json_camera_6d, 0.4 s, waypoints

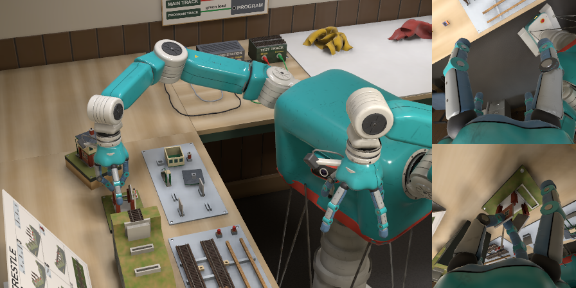R -258 108 1683, 3 89 45, 96 -16 25, 0, tips 0 -7 122, 76 0 122, 0 5 123, -75 0 122. L 256 125 1231, -1 83 56, -60 -45 66, 126, tips 0 73 123, 73 0 123, 0 -73 123, -73 0 123. Base. Camera 1919, 1 -83 -56
{"right": {"position": [-0.258, 0.108, 1.683], "rotation": [-0.291, -0.422, 0.859, 0.956, -0.160, 0.245], "gripper": 0.000, "thumb": [0.000, -0.007, 0.122], "index": [0.076, 0.000, 0.122], "middle": [0.000, 0.005, 0.123], "ring": [-0.075, 0.000, 0.122]}, "left": {"position": [0.256, 0.125, 1.231], "rotation": [-0.796, 0.332, -0.505, -0.605, -0.449, 0.658], "gripper": 0.126, "thumb": [0.000, 0.073, 0.123], "index": [0.073, 0.000, 0.123], "middle": [0.000, -0.073, 0.123], "ring": [-0.073, 0.000, 0.123]}, "base": [0.000, 0.000, 0.000]}

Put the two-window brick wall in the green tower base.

{"right": {"position": [-0.259, 0.112, 1.685], "rotation": [-0.290, -0.423, 0.859, 0.956, -0.160, 0.245], "gripper": 0.000, "thumb": [0.000, 0.003, 0.117], "index": [0.076, 0.000, 0.122], "middle": [0.000, -0.010, 0.113], "ring": [-0.075, 0.000, 0.122]}, "left": {"position": [0.256, 0.125, 1.231], "rotation": [-0.796, 0.332, -0.506, -0.605, -0.449, 0.658], "gripper": 0.126, "thumb": [0.000, 0.073, 0.123], "index": [0.073, 0.000, 0.123], "middle": [0.000, -0.073, 0.123], "ring": [-0.073, 0.000, 0.123]}, "base": [0.000, 0.000, 0.000]}
